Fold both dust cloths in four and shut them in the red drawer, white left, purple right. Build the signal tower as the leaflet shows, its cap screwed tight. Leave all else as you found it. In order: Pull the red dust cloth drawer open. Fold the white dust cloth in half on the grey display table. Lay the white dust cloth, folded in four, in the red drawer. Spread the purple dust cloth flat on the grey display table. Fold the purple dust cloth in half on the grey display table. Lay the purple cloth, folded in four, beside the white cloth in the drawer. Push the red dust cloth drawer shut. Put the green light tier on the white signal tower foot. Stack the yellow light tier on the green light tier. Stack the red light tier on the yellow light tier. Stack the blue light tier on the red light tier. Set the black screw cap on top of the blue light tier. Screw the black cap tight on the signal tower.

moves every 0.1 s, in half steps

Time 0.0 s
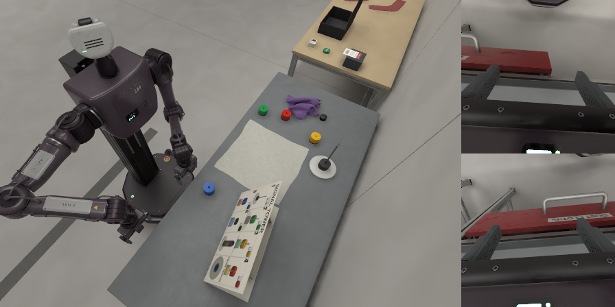C557 R408779328500600500554500584110e340682325 L455779397500600500554500584110e430755479

R500498502 L500498502
R500494502 L500494502
R500482502e502484498 L500484502e500484498
R499468504e502468498 L500468502e500466498
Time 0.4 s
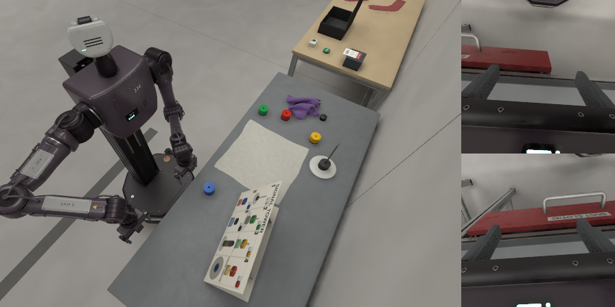C557 R408776328500600500554500584110e340680325 L455776397500600500554500584110e430754479

R499456504e502458498 L499456504e500458498
R497446504e500456500 L499448504e501458494
R500448502e500458500 L500450502e503458494
R500458502e502460498 L500458502e503458496
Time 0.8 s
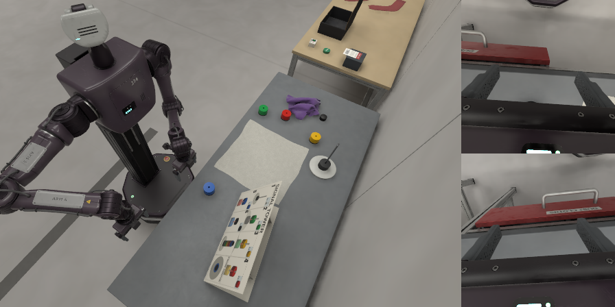C557 R408766328500600500554500584110e339671325 L455766397500600500554500584110e430744478

R500460502e502460498 L500460502e500458498
R500456502e502458498 L499458504e500458498
R500456502e502458498 L499456504e500458498
R499458504e502458498 L497458504e500458498
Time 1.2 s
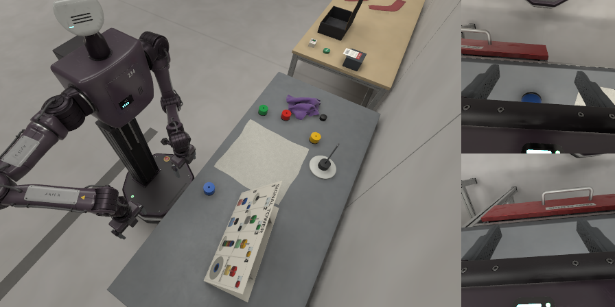C557 R408756328500600500554500584110e340662325 L455756397500600500554500584110e430735479

R497462504e504458499 L498462502e500458498
R500472502e507462497 L500474502e498462500
R500486502 L500488502e498478500
R500496502
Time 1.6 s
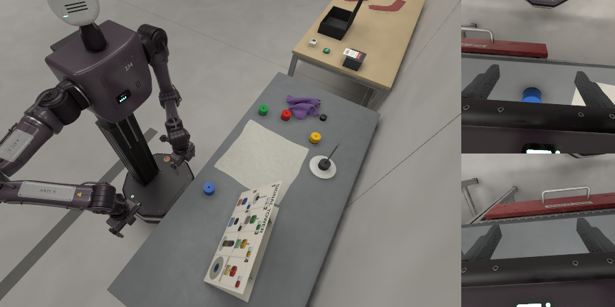C557 R408752328500600500554500584110e340654324 L455752397500600500554500584110e430727479

hold
hold
hold
hold
B493498500
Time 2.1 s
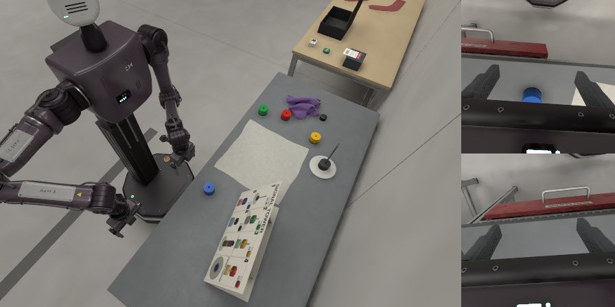C557 R408752328500600500554500584110e340654325 L455752397500600500554500584110e430728479

B480495500
B467491500
B456487500
B448485499
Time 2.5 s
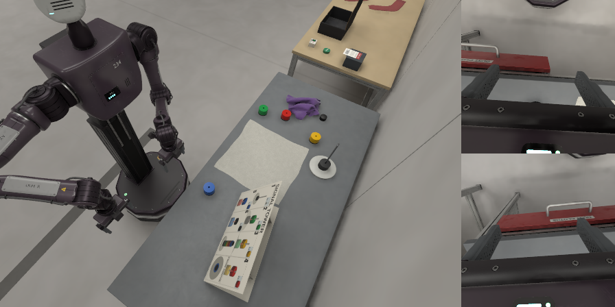C557 R392752333500600500554500584110e326654329 L438752402500600500554500584110e417728483

B445485499
B448486500
B455488500
B465490500
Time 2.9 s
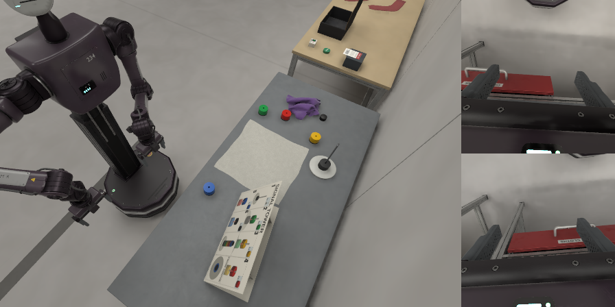C557 R369752340500600500554500584110e304654336 L416752409500600500554500584110e394728490

B478494500
L504500501
hold
hold
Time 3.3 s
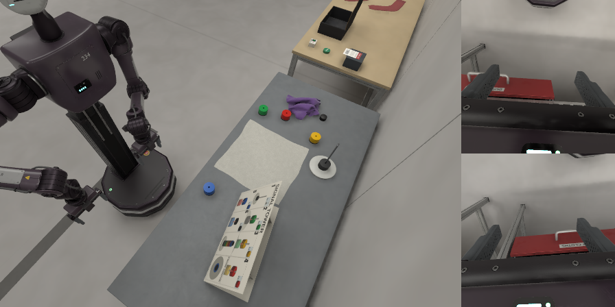C557 R367752341500600500554500584110e299654337 L414752410500600500554500584110e388728492

hold
hold
hold
hold
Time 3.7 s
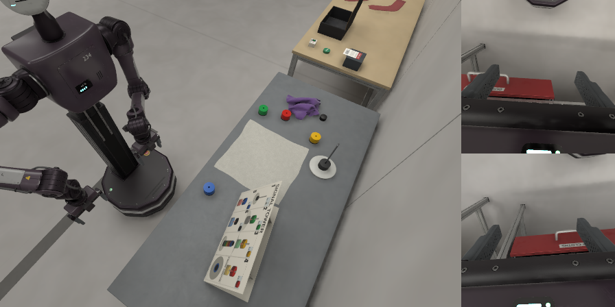C557 R366752341500600500554500584110e298654337 L413752410500600500554500584110e389728492

hold
hold
hold
R511516506490488498460 L511496518501500494460
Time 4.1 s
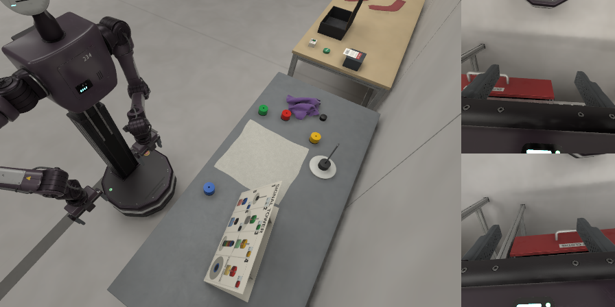C557 R367752341500600499553501585110e299654337 L414752410500600500554499584110e389728492

R523534508481476495460 L525492532503500490460
R533546511475468494460 L538490542504502486460
R539552510471464493460 L543490549504502484460
R541556510469462493460 L545490551504500484460
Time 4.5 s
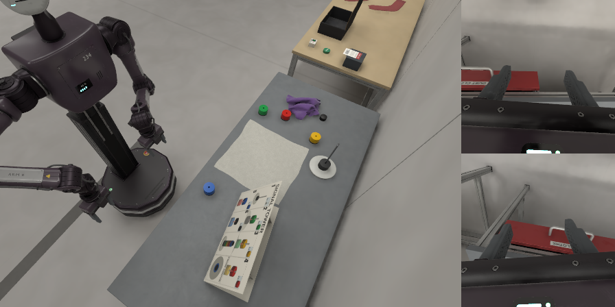C557 R375764342507598480530517594069e308657335 L422750420511599504554491584070e394728499

R541556510469460493464 L545488549504500484460
R543554511467460491500e555526496 L543486549507502483460
R543554513467460491500e549534499 L543488551507502483500
R543554513469460491500e538544506 L545488551505502483500
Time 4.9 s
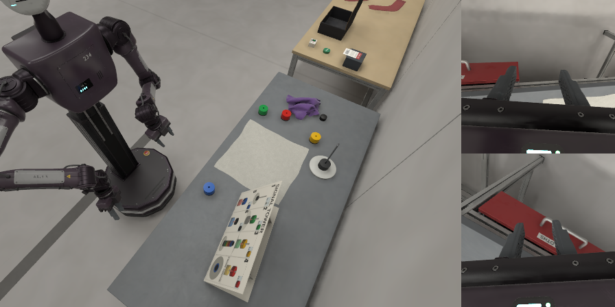C557 R384777345521590462503539592040e320663334 L432747431524597508553480582054e400727508

R543554513469462491500e531550509 L545488549504500484500
R543554513469462493500e537548510 L545488549504500484500
R542552515469460493500e552546514 L543488551507502483500
R544552515467460491500e568546520 L545488551507502483500
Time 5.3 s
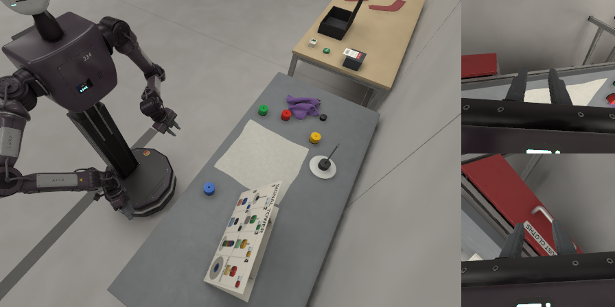C557 R394789348539578451480559578040e329674337 L442745441536592512551470581030e406724518

R545552513467460491500e577550528 L545488549504500484500
R544552515469460493500e577556538 L545488549504500484500
R544552515469460493500e567564549 L543486551507502483500
R546552515467458491500e552574559 L545486551507502483500
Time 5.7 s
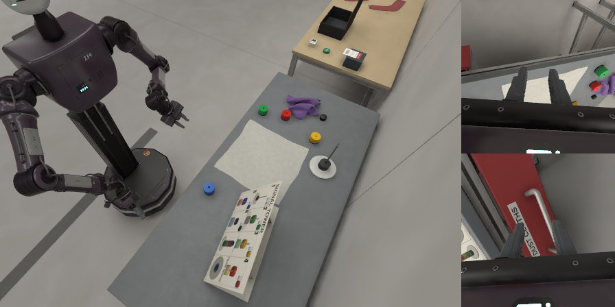C557 R404801350558563448463577553040e345687345 L452742452548587515547460579030e410719529

R546552515469460491500e529580561 L545486551505500483500
R545546511475468492500e508572556 L543486549505500483500
R542538504483476495500e497560548 L540488545504502484500
R537532496488484496500e492546539 L536488542504502486500
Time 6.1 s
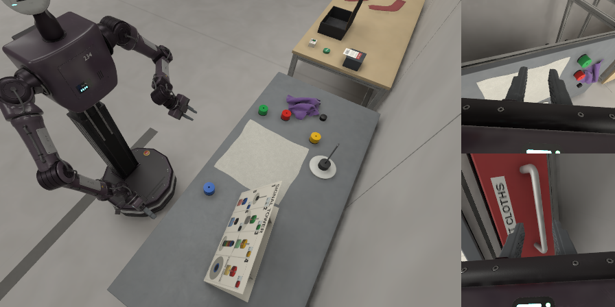C557 R414811352572551453458586530040e348702357 L462739463558580517543452577030e414711540

R532526487492490499500e491536533 L533488537504500486500
R529522482e492528527 L529490535504500488500
R529520480e494526527 L529490535504502488500
R527518484e496526528 L527490533504502488500
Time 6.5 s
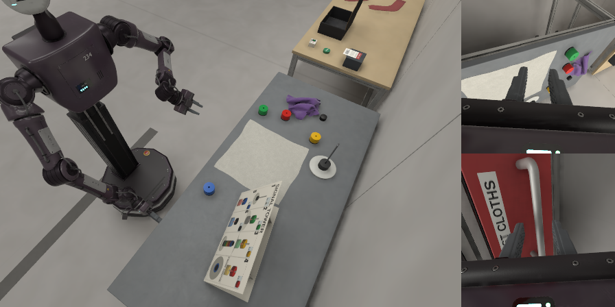C557 R421817348573550454458587527040e346709364 L469737471565573519539446575030e417704548

R521514485500500500469e498522526 L524492528503500490500
R511508492 L514494516
L503496507500500498500
hold
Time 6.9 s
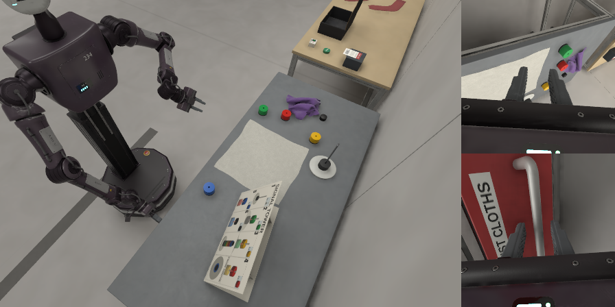C557 R423818347573550454458587527028e346712368 L472737474568571520537444574030e418700551

hold
hold
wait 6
R500496500 L496498501
hold
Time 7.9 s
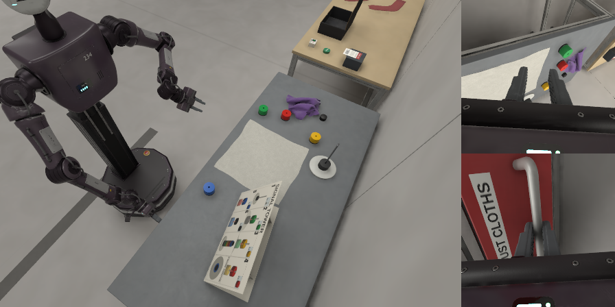C557 R423819347573550454457587526012e346712368 L472737474568571520537444574030e418700552

hold
hold
R487496508
R473496516502500500500e475502490
R453496529504500503500e458504485 L496498501
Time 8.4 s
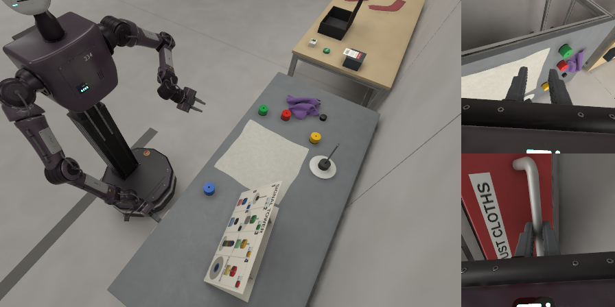C557 R422819348573551454457586527012e343712367 L472737473567571520537444574030e418700552

R437496539503500505500e458500483
R426496547503500505500e462498482
R424498549503500505500e455500487
R423498551505500505500
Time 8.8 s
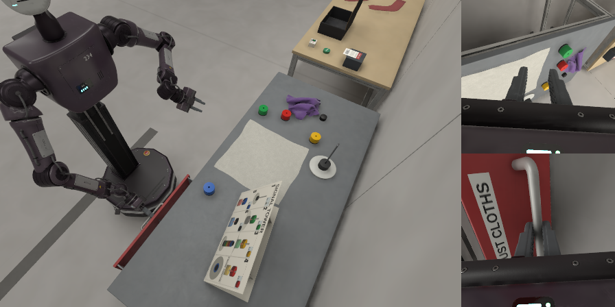C557 R407819357571554455454584528012e334712363 L471737473568571520537444574030e418699552

R423498551505500505500
R423498551505500505500
R423498551505500505500e455504501
R423498551505500505500e457506504
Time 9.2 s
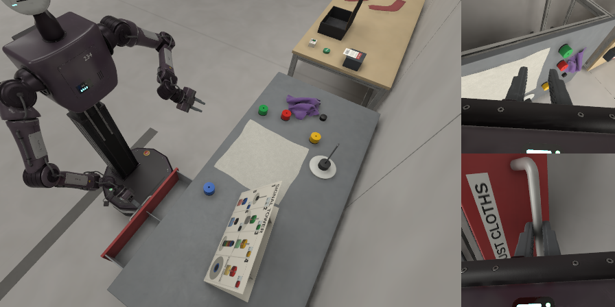C557 R390819367568559457450581531012e325713363 L472737473567571520537444574030e418699552

R423498553505500505500
R423500553505500505500e458506510
R423500553505500507500e458506512
R423500553505500507500e464504513
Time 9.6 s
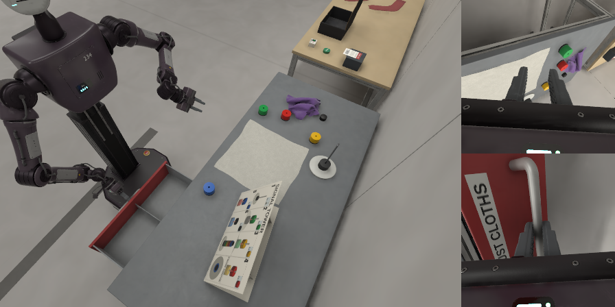C557 R374819378566563458447578533012e316715365 L471736473568571520537444574030e418700552

R423500553505500505500e457506518
R423500555505500505500e453506519
R423500555507500507500e450504521
R432500550e459502520
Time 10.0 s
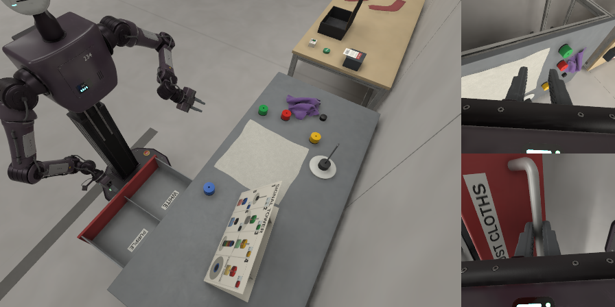C557 R357819388563567460443574535012e307716369 L471736473568571520537444574030e418700551

R441500544505500505500e464502521
R456500536e469498516
R470500526504500503528e478498511
R485500516
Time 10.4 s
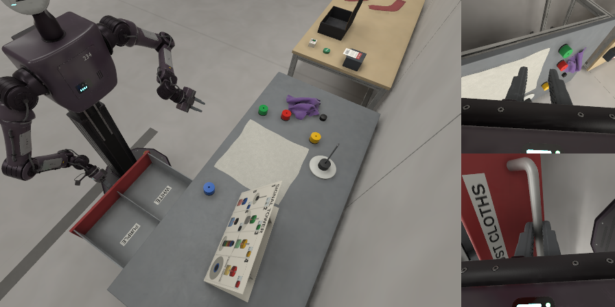C557 R347819394561569461441572536012e300716373 L471737473568571520537444574030e418700551

hold
R497500506
hold
hold
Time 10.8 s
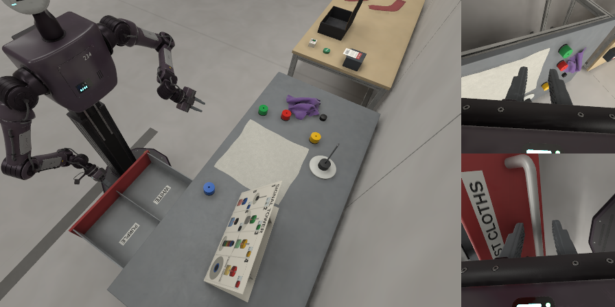C557 R347819396561570461441572537040e300716373 L471737474568571520537444574030e418700551

hold
R500500500
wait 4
R498502502
hold
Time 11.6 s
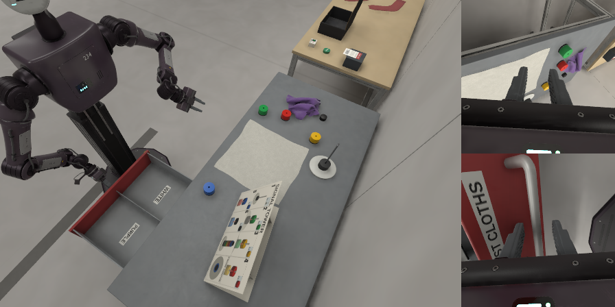C557 R347819396561570461441572537040e300716373 L471737474568571520537444574030e418700551

hold
hold
R487484508e484492498
R474466514e466484497
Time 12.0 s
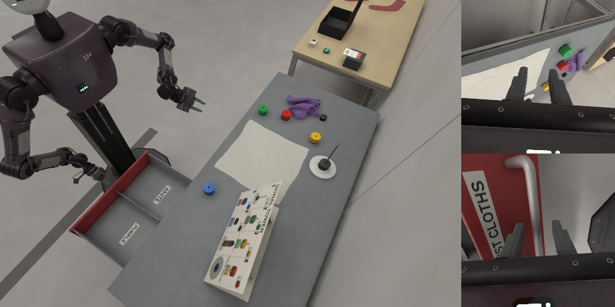C557 R345817397560570462441571537040e298716373 L472737474567571520537444574030e418700551

R470444512503500505500e450466480
R477424503507500509500e443446461
R499416482508500511500e461430439
R518418462510500516500
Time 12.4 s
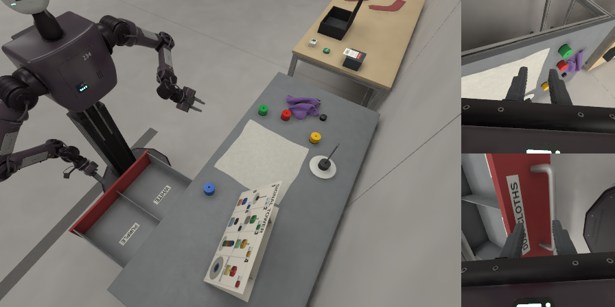C557 R342801395554577465435564541040e288705365 L471736474568571520537444574030e418700551

R531420456511498518500
R535418457513498518490
R537420459514500516500
R542424462512500514500
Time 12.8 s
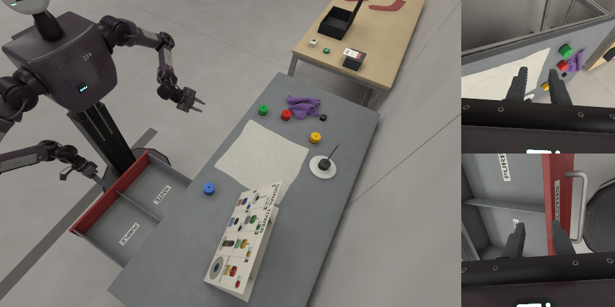C557 R350783385543586474427550546031e286684350 L471737473568571520537444574030e418700551

R546432467510500512500
R547438471509500509500
R544446474507498507500
R544454478507498507500
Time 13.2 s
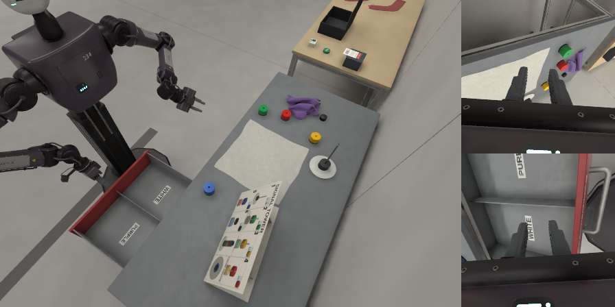C557 R361770379537590479424543548030e285667344 L471737473568571520537444574030e418700551

R543456480507498507500
R542456478507500507500
R544456476507500507500
R548456477509498507500
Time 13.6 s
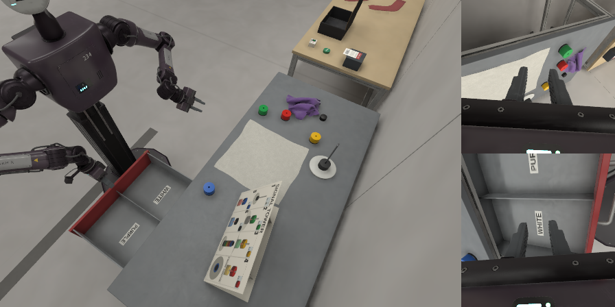C557 R372760373533593484421537550030e289665342 L471736473568571520537444574030e418700551

R555450474509500507500
R561442469509500509500
R566438468509500509500
R567436470511500510500e578516480
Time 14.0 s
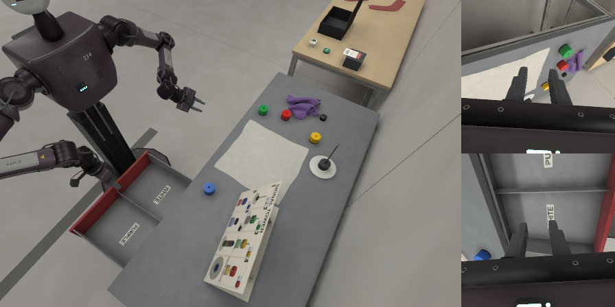C557 R386747366528596490420529552030e300671339 L471737473568571520537444574030e418700551

R569436472511498510500e584494478
R569436470509498509500e586478481
R567438470509500509500e580462482
R563440471509500507500e571448487
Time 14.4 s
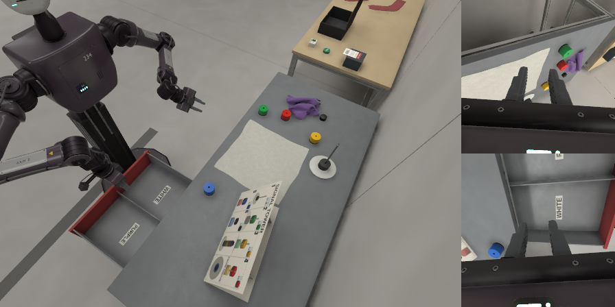C557 R401733359521598497418519553030e318666335 L471737473568571520537444574030e418700552

R550448475507498505500e556448492
R535462481503500505500e543462498 Le503500496
R518478491502500502500e526482500
R506492499e512492500
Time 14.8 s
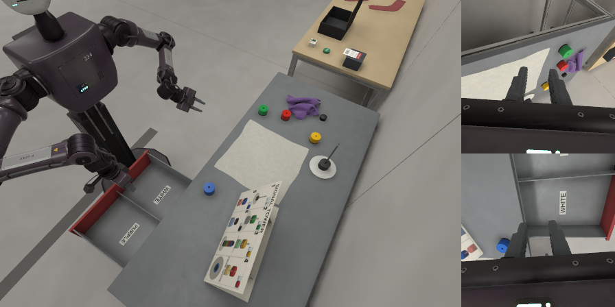C557 R408726356518598501417515553030e327657334 L471737474568571520537444574030e418700552

Le499504496
hold
hold
hold
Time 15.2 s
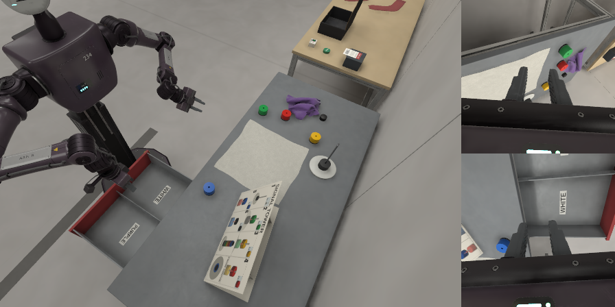C557 R408726356518598501417515553030e327656334 L471737473568571520537444574030e418700552

hold
hold
L499498496
L500496488498504498500
L503494478496510497500
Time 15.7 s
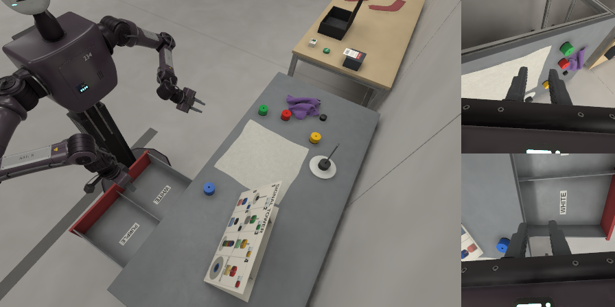C557 R408726356518598500417515553030e327656334 L472736471569570518538444574030e418700551

L507494469496514497500
L506492458495516495500
L506488450493520495500
L505488440493524495500
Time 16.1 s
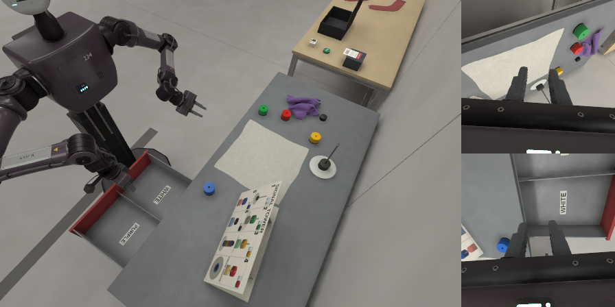C557 R408726356518598500417515553030e327656334 L474734461572569505546446570030e422700549

L504486432491528493500
L501482425491532493500
L498482421493534493500
L493480416493538493500
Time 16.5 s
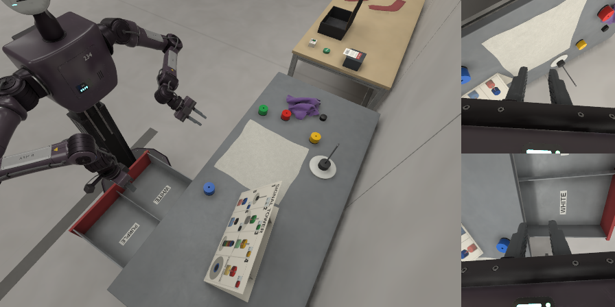C557 R408726356518598500417515553030e327656334 L474731444575564483559446560030e429697544

L487480413493540495500
L481480414495542495500e533486473
L474482417497544495500e541476472
L471484423499546496500e538470474
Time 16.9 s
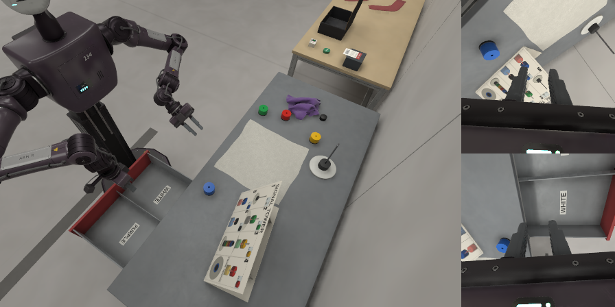C557 R408726356518598500417515553030e327656334 L470727425568560458573445540030e437693538

L466490428501546496500e536468473
R498498502 L465492438503544496500e536462473
L463496450506544499500e534458475
L463502462512544500500e534454477
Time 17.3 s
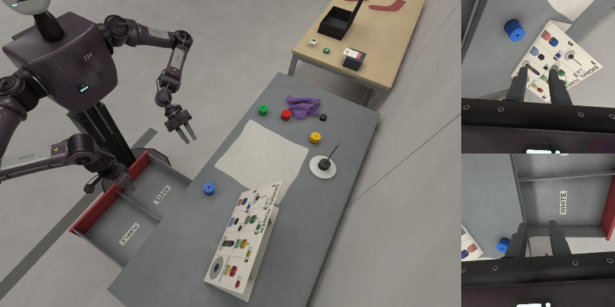C557 R408726356518598500417515553030e327656334 L463726411552561440581443511030e445685532

L467508475514542500500e530450476
L472510488516538502500e527448480
L477512503520534503500e525446484
L486514514522530503500e521444483
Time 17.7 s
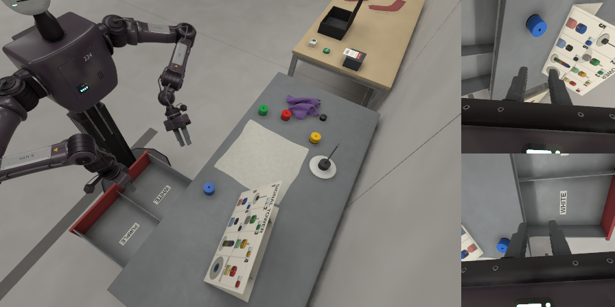C557 R408726356518598500417515553030e326657334 L457729409533570437581444480030e451673528

L492514525523526506500e517442484
L497512534525522506500e514442486
L504510543527518506500e512442488
L509508550527514506500e508444489
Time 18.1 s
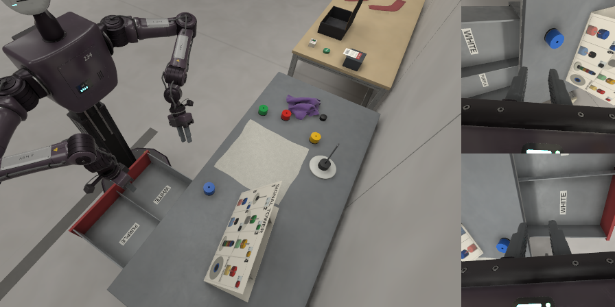C557 R408726356518598500417515553030e326656334 L458732417520583448578454457030e454660526

L512502552525510506500e503450492
L516498557525506508500e501454496
Re504504499 L517494559525502508500e501454494
L518492557521500507500e497454493
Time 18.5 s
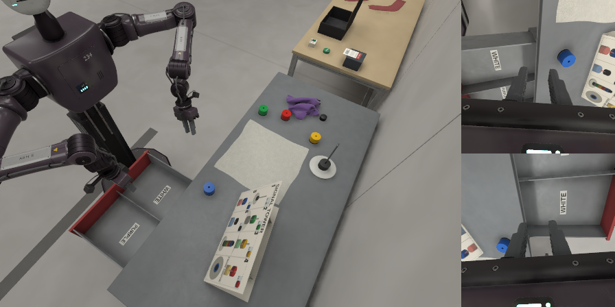C557 R408726356518598500417515553030e326657334 L461731430513592464578468447030e454649527

L516490555519498507500e496462499
L516486551519498505500e497462495
L513486547517496505500e497464493
L510486542513496506500e496476501
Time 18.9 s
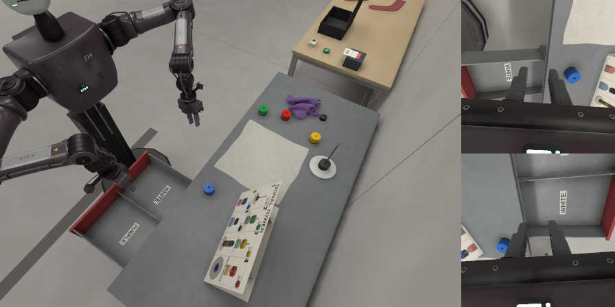C557 R408726356518598500417515553030e326657334 L465728440510597477581479445030e453640527

L509488536511496506500e496480499
L508488529510496503500e497480493
L505490523508496503500e499486496
L502494514e499490496
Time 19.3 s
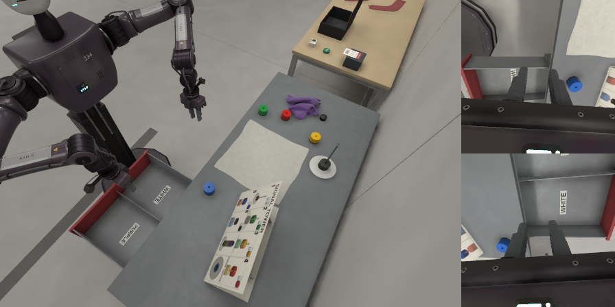C557 R408726356518598500417515553030e326657334 L467726446507598483583485447030e451637528

L499496508e500498498
Le501498494
hold
hold
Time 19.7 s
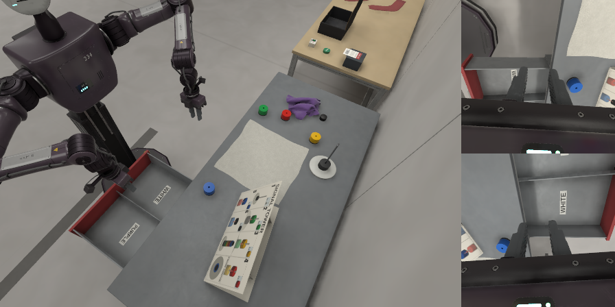C557 R408726356518598500417515553030e326657334 L467726447507598483583485447030e451636529

hold
hold
B504504500
B510511500
B517518500
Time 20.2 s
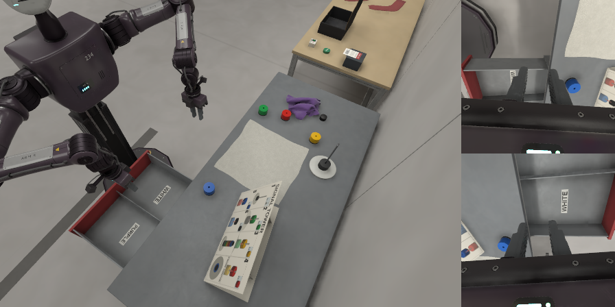C557 R411726356518598501417515553030e329657334 L470726447508598483583485446030e454636529

B522524500
B528529501
L501500504500500500500 B533535501
B537539500
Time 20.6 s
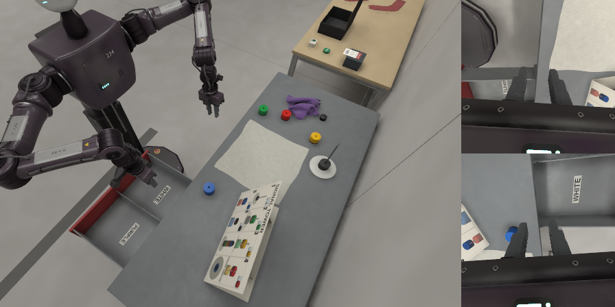C557 R431726361518598501417515553030e347657339 L489726452507598483583485447030e471636534

B540542500
B542545500
L499500504 B544548500
B546549501
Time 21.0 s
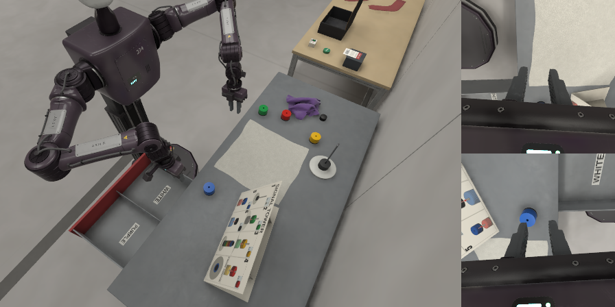C557 R458726368518598501417515553030e373657346 L516726460507598483583485447030e497636540

B547549501
B546549501
B544547500
B542544500
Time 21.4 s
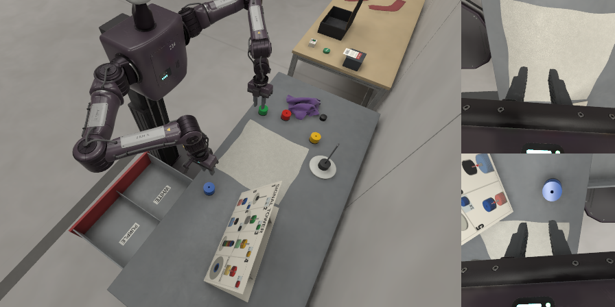C557 R488726376518598500416515553030e402657353 L546727467507598483583485447030e526636548

B539542500
B535538501
B531533501
B526528500
